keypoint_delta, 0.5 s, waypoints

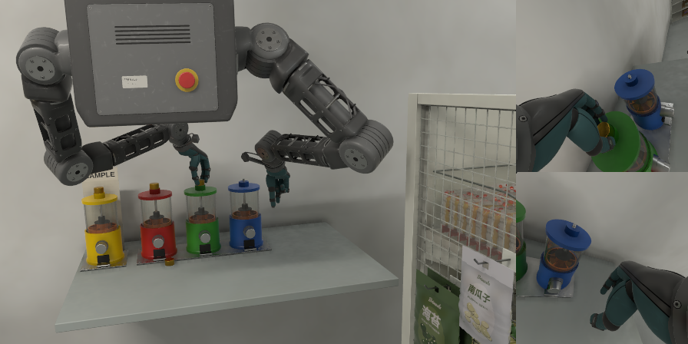R 46 374 1456, -1 100 0, 30 1 95, 26, tips 16 19 124, 16 76 126, 6 44 74, -10 40 66. L -213 318 1564, 1 100 0, -45 0 -89, 29, tips 21 -25 124, 24 -69 125, 5 -69 125, -10 -42 57. Base. Camera 572, -1 19 98, 100 3 0

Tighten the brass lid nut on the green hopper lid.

R500500500t501500500i500500500m500500500r500500500 L501501500514499515479500484t499472491i498515496m500514495r500501502 B500500500
